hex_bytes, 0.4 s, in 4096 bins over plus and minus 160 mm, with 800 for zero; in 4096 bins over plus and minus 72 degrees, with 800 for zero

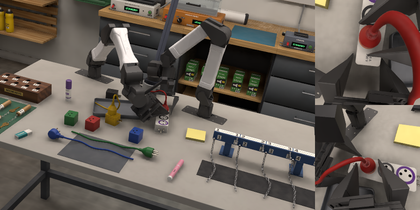R 128 768 1511, 69 68 25, 33 1 -94, 54. L 125 803 1558, -4 91 -42, -100 1 10, 71. Camera 819, 6 45 89, 99 -13 0

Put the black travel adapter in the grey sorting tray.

8107DD7C88187F780648D8077FC7F18038018020D6
